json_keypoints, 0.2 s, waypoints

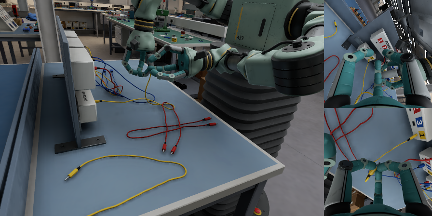R 561 -25 154, 10 0 -100, 44 -90 5, 3, tips 0 -13 132, 4 4 132, -8 6 131. L 547 78 214, 98 -14 -10, 10 -2 100, 25, tips 0 21 147, 18 -10 146, -18 -10 146. Base. Camera 791 623 384, -41 -79 -46, -90 42 8
{"right": {"points": [548.6, -24.5, 273.1, 555.5, -14.4, 153.1, 565.7, -35.3, 154.2], "thumb": [0.0, -13.0, 132.0], "index": [3.9, 3.7, 131.5], "middle": [-8.4, 6.3, 131.0]}, "left": {"points": [429.1, 95.1, 226.0, 549.5, 77.7, 236.7, 545.1, 78.5, 191.6], "thumb": [0.0, 20.8, 146.9], "index": [17.9, -10.0, 146.4], "middle": [-17.8, -10.4, 146.1]}, "base": [0.0, 0.0, 0.000]}

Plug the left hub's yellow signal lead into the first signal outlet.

{"right": {"points": [568.1, -56.7, 295.9, 587.2, -48.4, 177.2, 589.8, -68.3, 178.0], "thumb": [0.0, -5.4, 127.4], "index": [-0.9, -4.1, 126.1], "middle": [-2.6, 0.0, 125.6]}, "left": {"points": [420.4, 32.1, 225.3, 540.8, 14.8, 236.1, 536.5, 15.7, 191.3], "index": [18.1, -10.0, 146.3], "middle": [-17.9, -10.4, 146.1]}}
